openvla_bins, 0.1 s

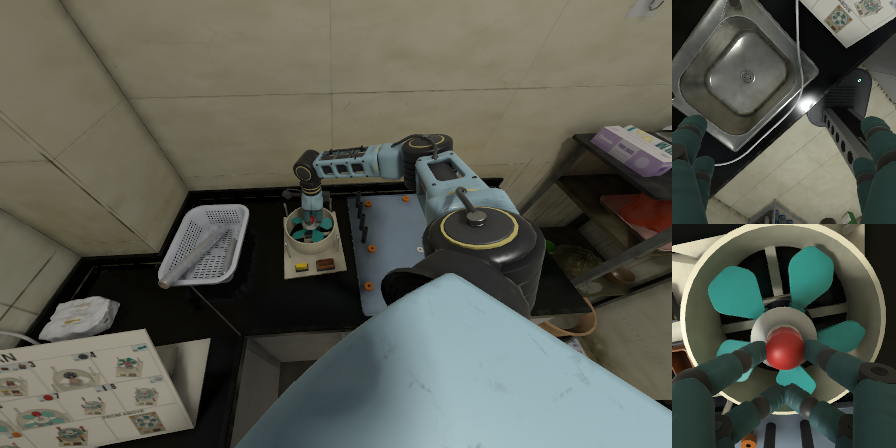R -73 -20 790, 0 62 78, 2 -78 62, 22, tips 18 -18 130, 19 20 131, -19 6 126, -19 -5 126. L -395 361 56, 0 62 78, 67 -58 46, 112, tips 19 66 131, 19 -66 131, -19 -66 131, -19 66 131. Base. Head -48 51. Camera 712, 0 -62 -78

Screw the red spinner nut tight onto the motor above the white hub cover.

126 130 126 128 153 161 17 128 128 128 128 128 128 128 128 128 128 128 128 128 128 128 128 128 128 255 128 128 128 128 128 128 128 128 128 128 128 128 128 128 128 128 128
